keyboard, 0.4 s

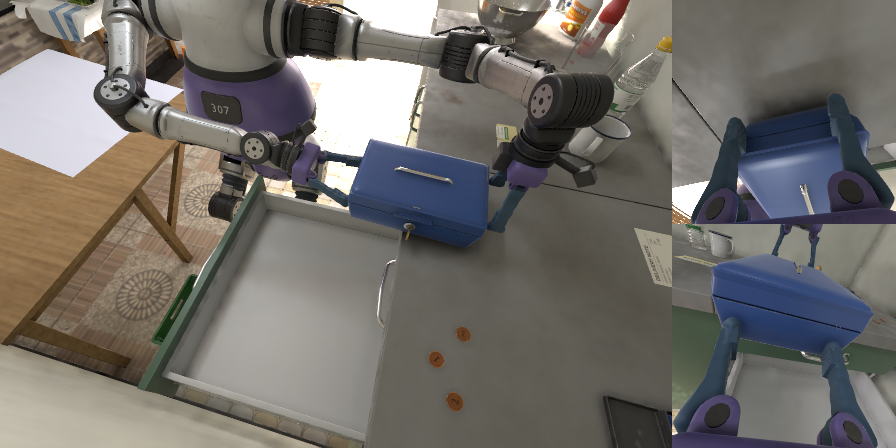R 50 475 440, 94 14 -30, -30 0 -95, 100. L 318 435 356, 3 100 -1, -30 0 -95, 100. Camera 790, 3 82 57, 100 -3 0

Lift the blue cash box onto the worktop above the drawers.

L> a43 r49 w14 k4 l14
